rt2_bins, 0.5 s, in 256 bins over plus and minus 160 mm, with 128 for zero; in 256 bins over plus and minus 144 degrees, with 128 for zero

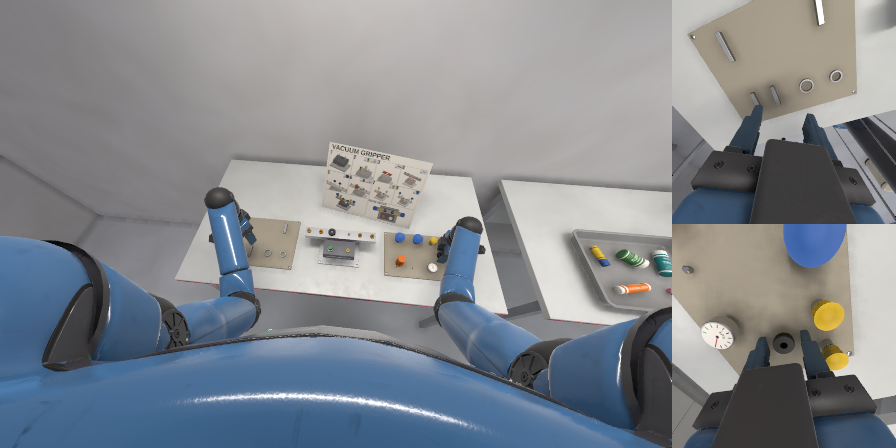R 510 -389 27, 0 0 -100, 99 -16 0, 46. L 458 383 143, 0 0 -100, -50 -87 0, 59. Base. Head 6 59. Camera 98 7 894, 51 5 -86, 10 -99 0

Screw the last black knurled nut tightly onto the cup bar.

0 128 128 128 128 128 128 255 128 128 128 128 128 128 95 128 128 128 128 128
